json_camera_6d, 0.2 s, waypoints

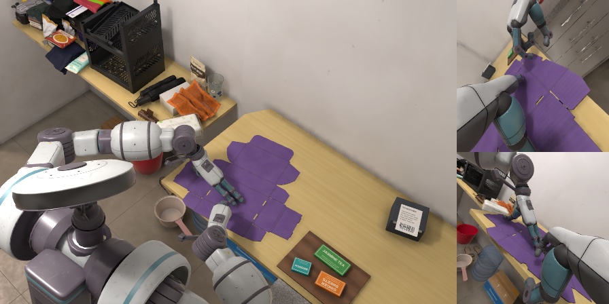R -26 258 1805, 8 37 93, 31 -89 33, 35, tips 23 20 140, 23 96 141, 8 54 93. L -57 132 1952, 11 46 88, -77 -53 37, 119, tips 16 45 130, 37 -178 119, 9 -190 125. Base. Camera 2486, 3 -63 -77
{"right": {"position": [-0.026, 0.258, 1.805], "rotation": [-0.949, -0.259, 0.180, 0.306, -0.893, 0.329], "gripper": 0.035, "thumb": [0.023, 0.020, 0.140], "index": [0.023, 0.096, 0.141], "middle": [0.008, 0.054, 0.093]}, "left": {"position": [-0.057, 0.132, 1.952], "rotation": [-0.633, 0.717, -0.291, -0.766, -0.526, 0.370], "gripper": 0.119, "thumb": [0.016, 0.045, 0.130], "index": [0.037, -0.178, 0.119], "middle": [0.009, -0.190, 0.125]}, "base": [0.000, 0.000, 0.000]}

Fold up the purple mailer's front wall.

{"right": {"position": [-0.026, 0.258, 1.805], "rotation": [-0.949, -0.259, 0.180, 0.306, -0.893, 0.330], "gripper": 0.035, "thumb": [0.023, 0.020, 0.140], "index": [0.023, 0.096, 0.141], "middle": [0.008, 0.054, 0.092]}, "left": {"position": [-0.065, 0.145, 1.953], "rotation": [-0.631, 0.717, -0.295, -0.767, -0.520, 0.376], "gripper": 0.119, "thumb": [0.022, 0.045, 0.130], "index": [0.041, -0.176, 0.119], "middle": [0.001, -0.187, 0.127]}, "base": [0.000, 0.000, 0.000]}
